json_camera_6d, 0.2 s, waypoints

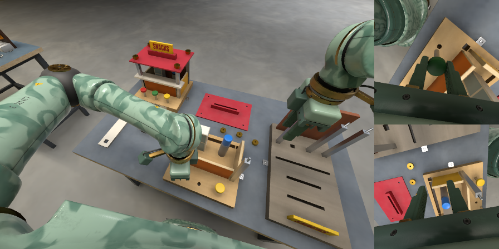R 270 13 381, 0 60 80, -36 74 -57, 36. L -19 141 453, -1 60 80, -2 -80 60, 30. Base. Camera 584, 0 -60 -80
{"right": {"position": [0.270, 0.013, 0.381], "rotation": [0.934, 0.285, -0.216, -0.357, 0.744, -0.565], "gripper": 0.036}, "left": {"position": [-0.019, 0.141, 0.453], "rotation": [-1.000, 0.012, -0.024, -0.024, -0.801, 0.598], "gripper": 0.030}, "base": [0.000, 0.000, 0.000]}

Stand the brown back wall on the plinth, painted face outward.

{"right": {"position": [0.322, -0.014, 0.397], "rotation": [0.934, 0.282, -0.221, -0.358, 0.747, -0.560], "gripper": 0.038}, "left": {"position": [0.030, 0.162, 0.457], "rotation": [-1.000, 0.017, -0.017, -0.024, -0.800, 0.599], "gripper": 0.000}, "base": [0.000, 0.000, 0.000]}
